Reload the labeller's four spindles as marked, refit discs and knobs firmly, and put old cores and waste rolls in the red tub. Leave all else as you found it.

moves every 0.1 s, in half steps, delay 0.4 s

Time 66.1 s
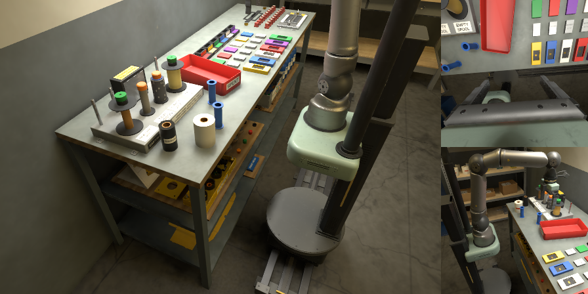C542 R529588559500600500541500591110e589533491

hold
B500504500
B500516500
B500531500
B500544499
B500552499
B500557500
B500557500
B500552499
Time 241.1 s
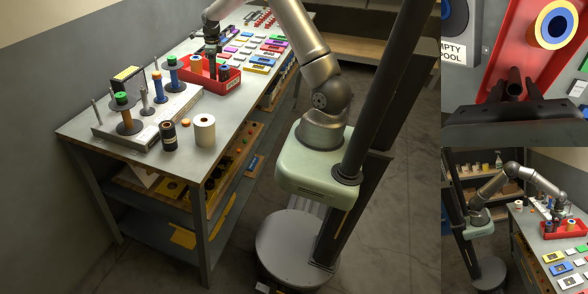C542 R486652556500600500512500599047e537550494

R477442429
R470462409
R469476402
R469488399
R467496398
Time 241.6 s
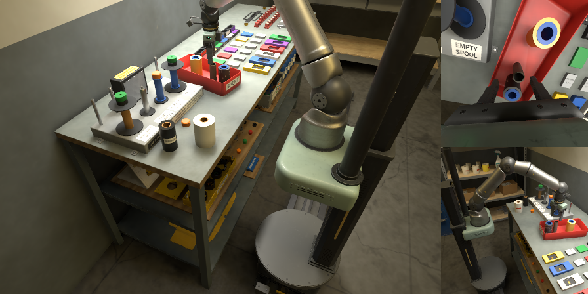C542 R483635549500600501512499599080e540542484

R467502398
R467504398
R470506398
R469510399
R467512398
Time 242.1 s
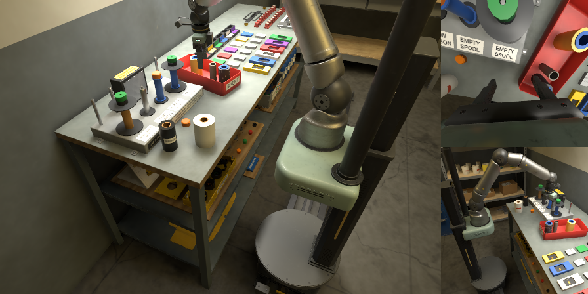C542 R475630521500600501512499599080e540534470

R467514398
R467514398
R469516399
R469518399
R467518401
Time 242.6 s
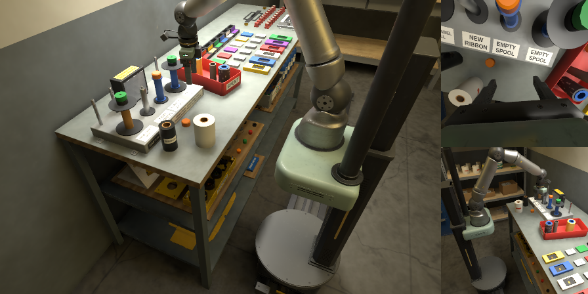C542 R465633490500600501512499599080e538532460

R467520401
R467522401
R470520406
R475518419
R481512441
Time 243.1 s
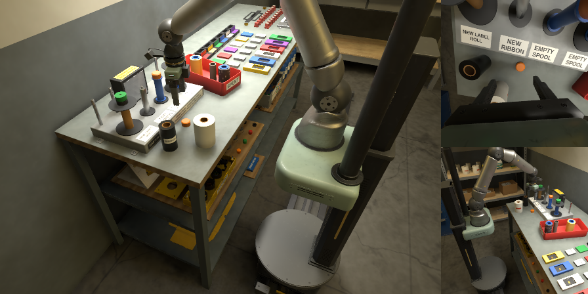C542 R456638462500600501512499599080e532533451

R489508465
R495504485
hold
hold
hold
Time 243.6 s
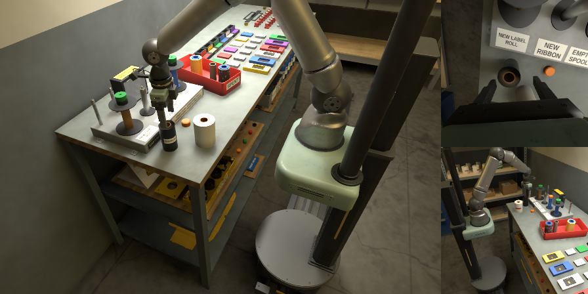C542 R450642444500600501512499599080e526536445

hold
R500500500
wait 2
R500512500499498501500
R500526500
R500540500
R499546499
R500538500
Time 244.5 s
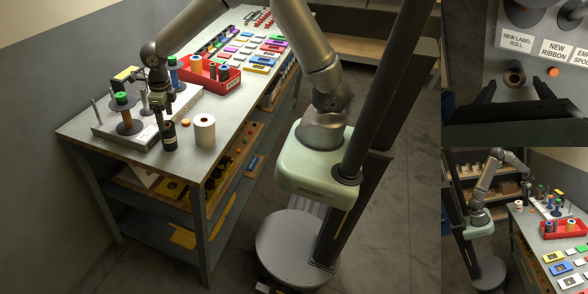C542 R450644442500600500511500599080e526536445

R500524500
R500510500
hold
hold
R500500500500500500471
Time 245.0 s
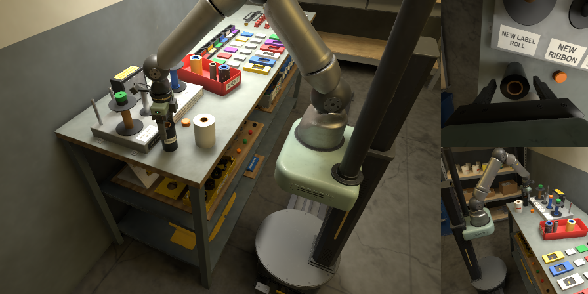C542 R449654442500600500511500599080e521540446

hold
hold
hold
hold
R500500500500500500495
hold
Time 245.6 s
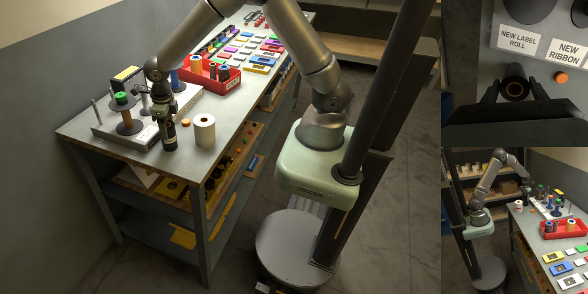C542 R449654442500600500511500599055e521540446

hold
R500484500500498500500
R499464501
R496436507500496500500
R490414513500494500500
R482404525500494500500
R476406535500494500500
R466416548500494500500
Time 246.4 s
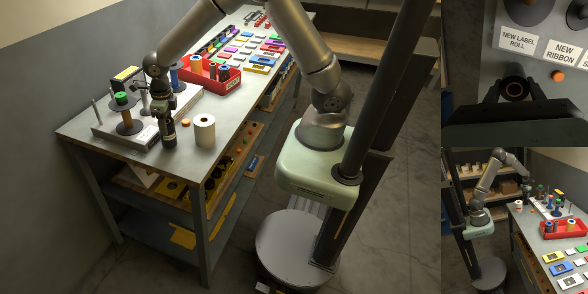C542 R449646443500600500509500600055e525537446

R462424558500492500500
R455436565500492500500
R450444571500494500500
R446454578500494500500
R447462579500494500500
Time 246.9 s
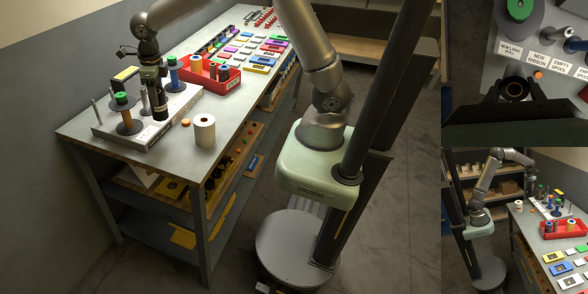C542 R440620456500600500501500600055e528536449

R448472575500494500500
R452480565501494501500
R466488548501494501500
R481492529501494501500
R490496513
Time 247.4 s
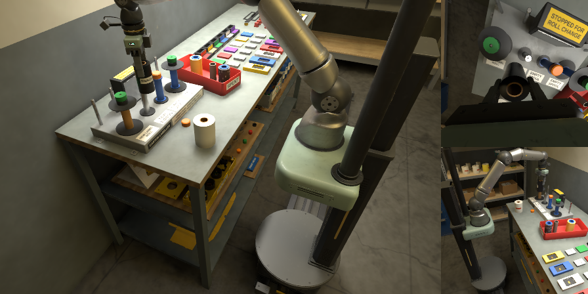C542 R428610475501600499496501600055e516547458

R497498503500498500500
hold
hold
R500514500
R501530499
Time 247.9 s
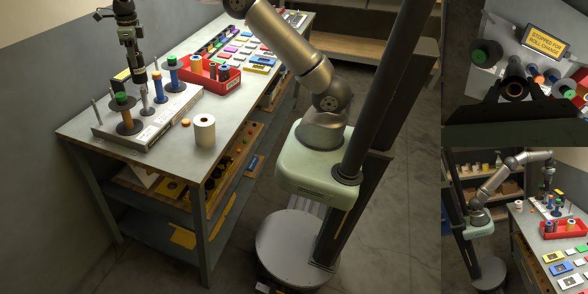C542 R422608482500600500492500600055e510554461

R501538499500502500500
R500540500
R500550500
R500558500
R500568500
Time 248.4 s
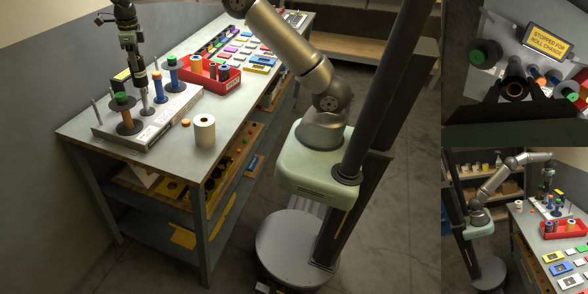C542 R423614482500600500492500600055e511553462

R500576500
R500572500e493514513
R500560500
R500542500
R501524499
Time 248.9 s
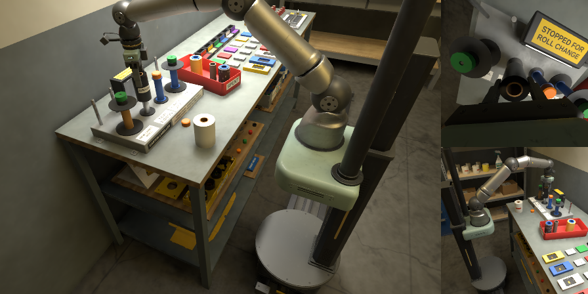C542 R422631482500600500493500600055e509556463

R500510500
R500502500
hold
hold
R500502500500500500518
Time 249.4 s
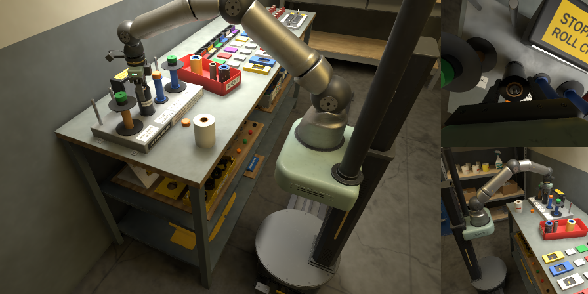C542 R423642482500600500493500600055e508558464

hold
hold
hold
R500492500
R500478500
R501458499
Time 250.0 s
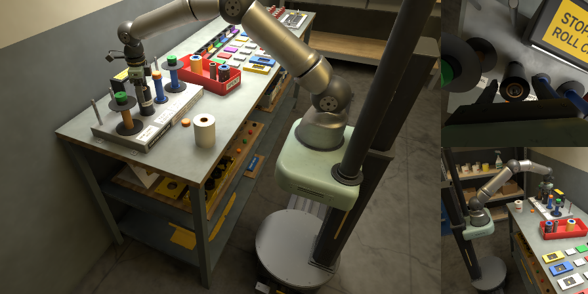C542 R422642482500600500493500600073e508558464

R504438498
R517434497500502500483
R538448495500504500500
R561472491500506500500
R580498488500506500500
R587522486500504500500
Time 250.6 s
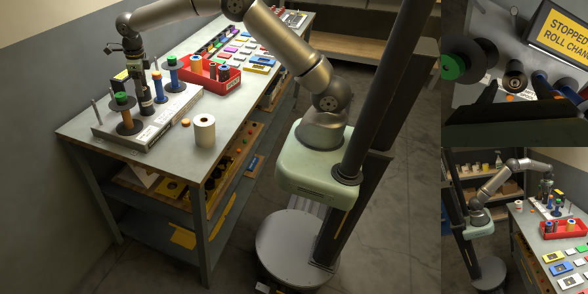C542 R423631482500600500493500600073e511553463

R584542486500504500500
R579556489499506499500
R570568489499506499500
R558578491500504500500
R545586493500504500500
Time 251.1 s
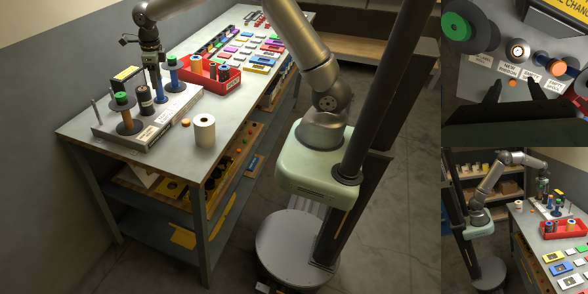C542 R445631478499600500498500600056e527538460

R532586495501506499500
R517580497
R506564497500502500500
R501542499
R501522499
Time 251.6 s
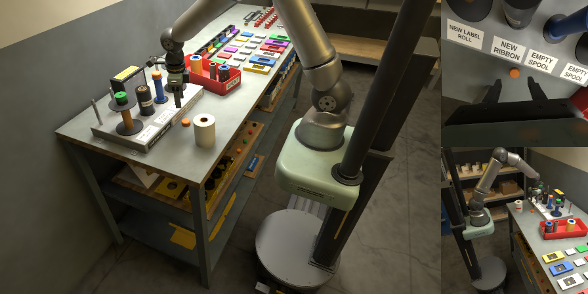C542 R459650476499600500503500600056e529537460

hold
hold
hold
hold
hold
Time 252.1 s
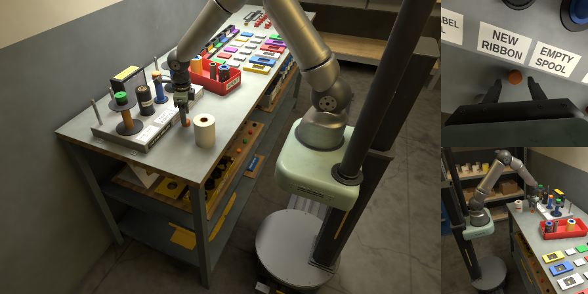C542 R460663475500600500504500600056e524541462

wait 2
R501508501
R500518503499502499500
R500528503
R500530500500500500500
R501524499
R500516500
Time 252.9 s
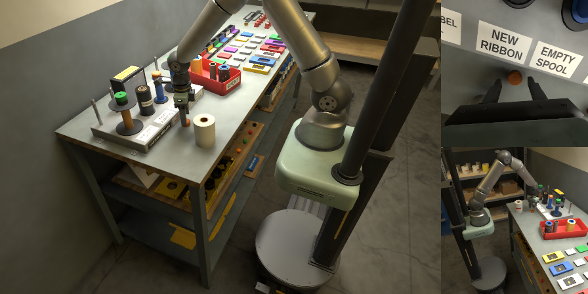C542 R461665476500600500505500600056e523542462

hold
R500502500
R500500500500500500468
hold
hold
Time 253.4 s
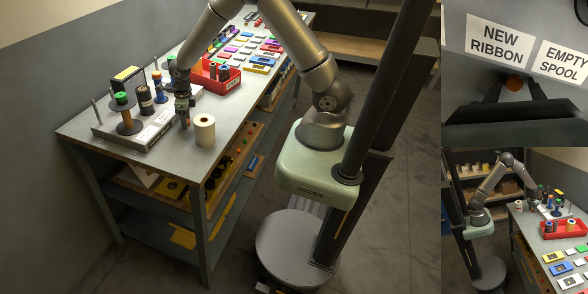C542 R461670476500600500505500600056e520545463

hold
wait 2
R500486500
R500468500
R497442500
R494420500
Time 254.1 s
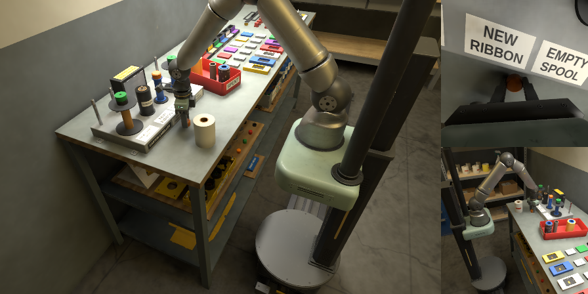C542 R461670476500600500505500600034e520545463

R490408502
R480406503
R468408505
R455414507
R439424509
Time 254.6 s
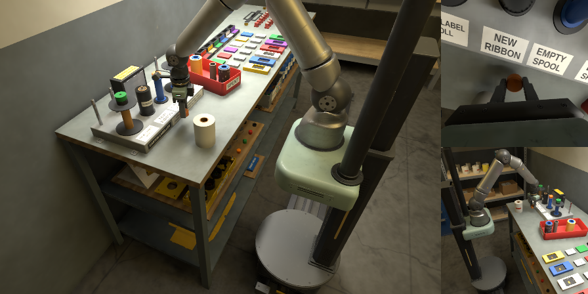C542 R459653476500600500505500600034e528538460

R428438512
R416458514
R408476515
R413492514
R425502512
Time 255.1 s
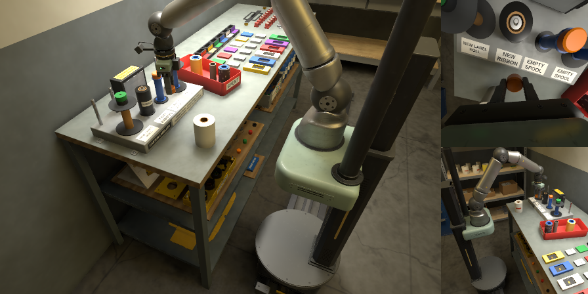C542 R445631478500600500505500600034e527538460

R447506510
R468506505
R486502500
hold
hold
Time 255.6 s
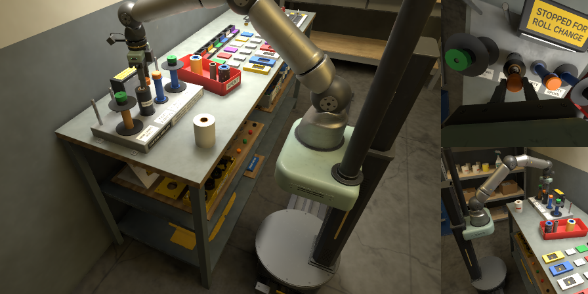C542 R424628482501600499505501600034e511553462

hold
R500508503
R500516503
R500522500
R500522500
R500528500
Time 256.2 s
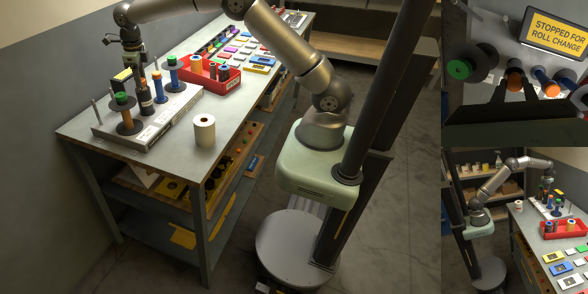C542 R423629482500600500505500600034e510555463

R500524500
R500526500
R500532500
R500534500
hold
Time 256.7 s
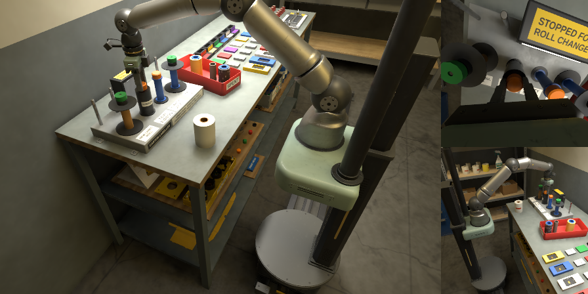C542 R423633482500600500505500600034e509556463

R501524501
R501514501
R501504501
R500496500
hold
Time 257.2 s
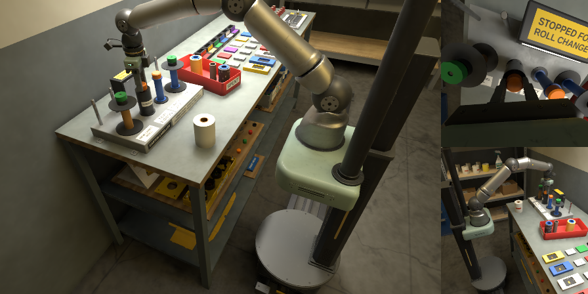C542 R423633482499600500505500600034e509556463

R500494500
hold
hold
R500500500
hold
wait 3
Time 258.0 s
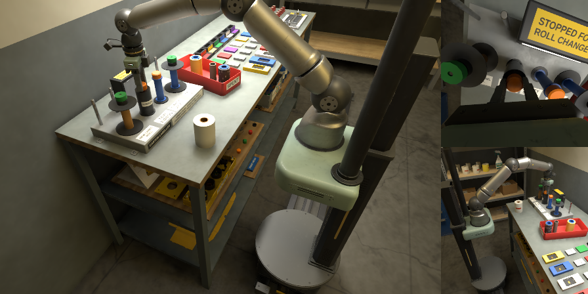C542 R423633482500600500505500600034e509556463

hold
hold
hold
R500500500500500500518
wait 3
R500498500
R500482500
R500464500500502500500
R497448494500514500500
R494440486500526500506
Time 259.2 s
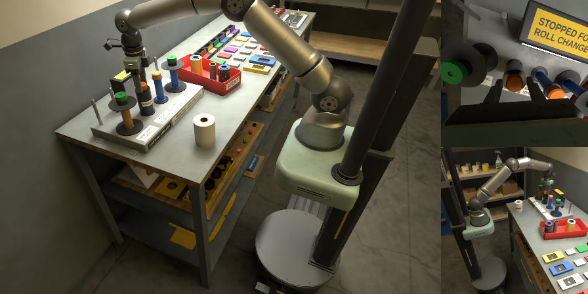C542 R423632482500600500505500600052e509556463

R486442471500532500500
R480452457500534500500
R476468447500534500500
R474480440500534500500
R471496437500532500500
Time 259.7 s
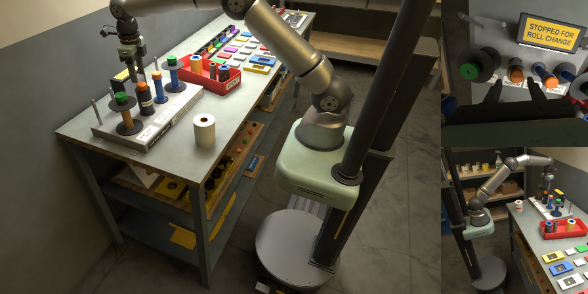C542 R421619479500600500521500598058e509554460

R473512439500532500500
R477530448500532500500
R482546461500532500500
R489552479500534500500
R497550492500530500500
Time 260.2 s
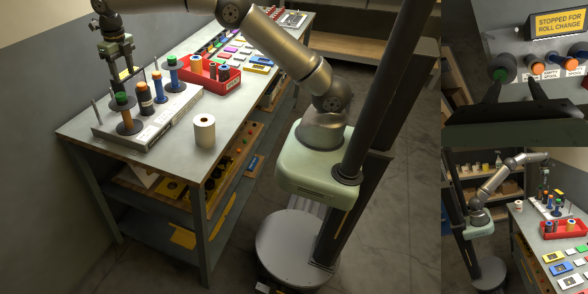C542 R413616461500600500554500584058e504559451

R500536500500518500500
R500522500500508500500
R500508500
hold
R501500501500500500468
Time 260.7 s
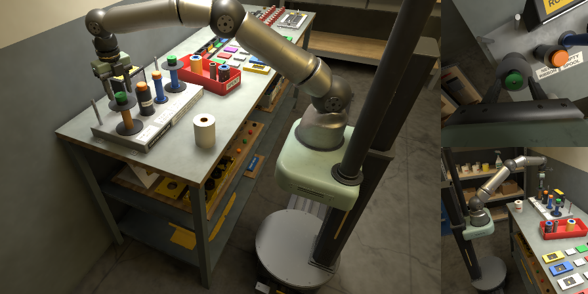C542 R411628457500600500573500569058e501562447

hold
R500500500
hold
hold
hold
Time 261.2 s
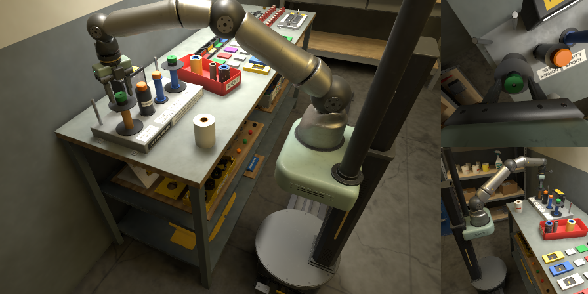C542 R411628457500600500573500568036e501562447

R501500501500456500500
R501500501500412500500
R501500501500396500500
R501500501500394500500
R501500501500396500500
R501500501500398500500
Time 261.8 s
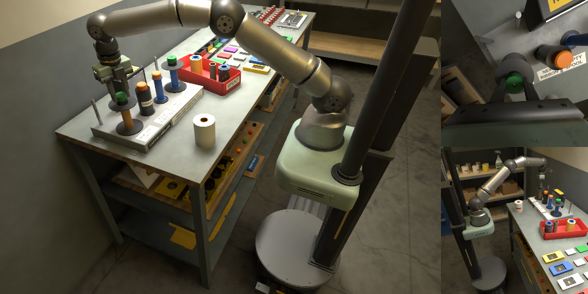C542 R411628457500600500557500582036e501562449

R501500501500396500500
R501500501500396500500
R501500501500396500500
R501500501500398500500
R501500501500398500500
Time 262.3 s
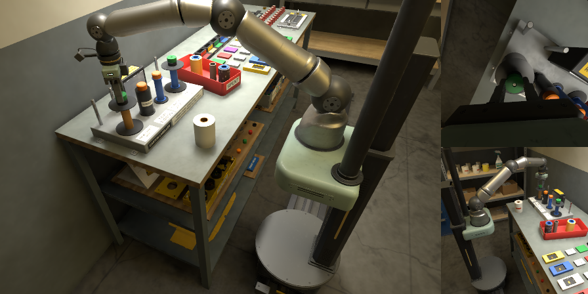C542 R411628457500600500463500593036e502562453

R501500501500396500500
R501500501500396500500
R501500501500398500500
R501500501500398500500
R501500501500404500500
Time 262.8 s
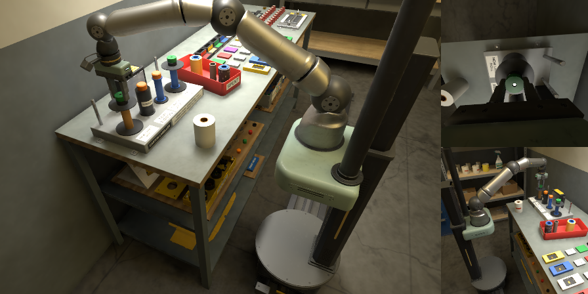C542 R411628457500600500402500520036e502564458

R501500501500440500500
hold
hold
R501500501500500500500
hold
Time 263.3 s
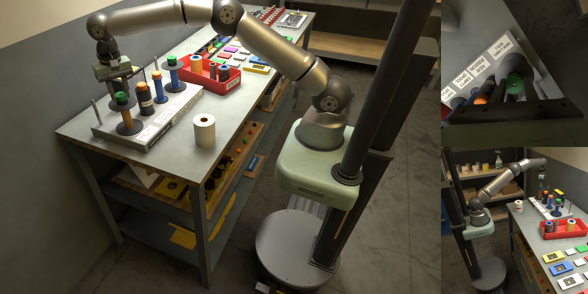C542 R411628457500600500424500435036e501565461

R500500500
hold
hold
hold
R500500500500500500513
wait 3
